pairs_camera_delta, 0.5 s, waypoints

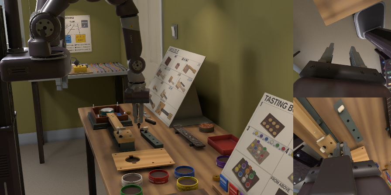R -32 88 1484, 3 97 25, 99 -1 -11, 11. L -448 -55 1990, 3 97 24, -28 24 -93, 50. Base. Camera 549, -3 -97 -24

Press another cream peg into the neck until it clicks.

R: position x=-34 y=+17 z=-42 rotation rx=-0.7 ry=-20.6 rz=-5.0 grip=-11 | L: position x=+0 y=+0 z=-1 rotation rx=+0.2 ry=+0.3 rz=-0.3 | base forward=+0 left=+0 turn_left=+0.0
